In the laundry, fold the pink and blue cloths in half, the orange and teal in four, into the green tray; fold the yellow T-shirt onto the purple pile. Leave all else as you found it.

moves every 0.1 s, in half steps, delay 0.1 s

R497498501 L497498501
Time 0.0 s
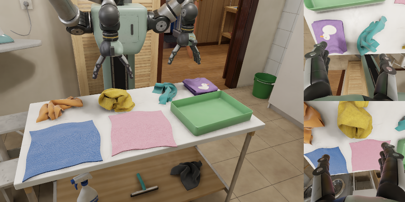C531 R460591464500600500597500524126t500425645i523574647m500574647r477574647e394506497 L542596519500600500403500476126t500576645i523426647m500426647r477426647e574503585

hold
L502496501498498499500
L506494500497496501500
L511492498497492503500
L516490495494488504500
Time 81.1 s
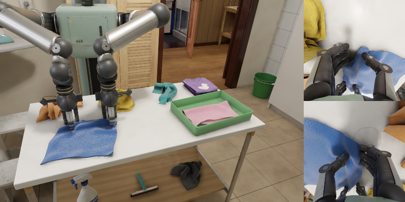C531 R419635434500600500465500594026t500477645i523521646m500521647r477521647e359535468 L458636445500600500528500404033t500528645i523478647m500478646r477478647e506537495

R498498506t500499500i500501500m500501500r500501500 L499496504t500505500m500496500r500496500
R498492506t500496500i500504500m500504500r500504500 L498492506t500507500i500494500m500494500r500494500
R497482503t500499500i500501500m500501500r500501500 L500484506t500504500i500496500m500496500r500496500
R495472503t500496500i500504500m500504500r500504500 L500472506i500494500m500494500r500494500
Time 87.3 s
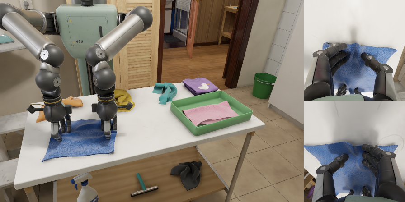C531 R414635416500600500489500599032t500477643i523526645m500526646r477526645e365538467 L460637423500600500511500401035t500525643i523473645m500473646r477473646e488540489

Rt500504500m500496500r500496500 Lt500494500i500504500m500504500r500505500
Rt500505499i500496500m500496500r500496500 Lt500493499i500505500m500505499r500505499
Rt500505499i500496500m500496500r500496500 Lt500492498i500506500m500506499r500506499
Rt500506499i500496500m500495500r500495500 Lt500492498i500506499m500506499r500506499
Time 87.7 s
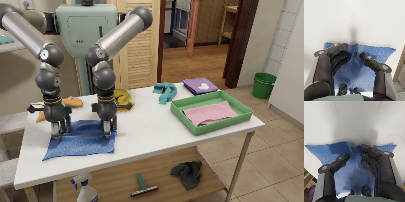C531 R414635416500600500489500599025t500480643i523522645m500523646r477523645e365538467 L460637423500600500511500401028t500521643i523477645m500476646r477476646e488540489

Rt500506499i500496500r500495500 Lt500493499m500505500r500506500
Rt500506499i500496499m500495499r500495499 Li500504500m500504500r500506500
Rt500506499i500496499m500494499r500495499 Lt500495499i500504500m500504500r500505499
Ri500496499 Li500504500m500504500r500505499
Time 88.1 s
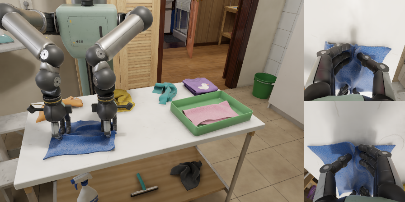C531 R414635416500600500489500599017t500485642i523518645m500520646r477519645e365538467 L460637423500600500511500401015t500514642i523482645m500482645r477481646e488540489

Rt500505499i500496500m500495499r500496500 Lt500496499i500504500r500505499
Ri500496500m500496499r500496500 L501500502500500500500i500504500m500503500
Rt500504499m500496499r500495499 Lt500495499m500503499r500505499
Ri500497499m500496499 Li500503499m500503499
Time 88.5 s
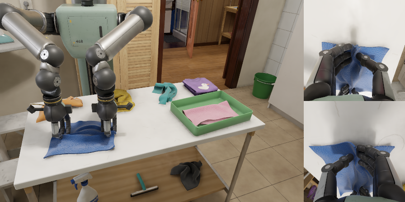C531 R414635416500600499489500599009t500490641i523514645m500516645r477516645e365538467 L460637423500600500511500401010t500512641i523486645m500485645r477484645e488540489

Rm500495499 Lt500495499r500505499
Rt500504499r500496499 Li500503499m500504499
Ri500498500 Lt500495499
Lt500495498r500504500
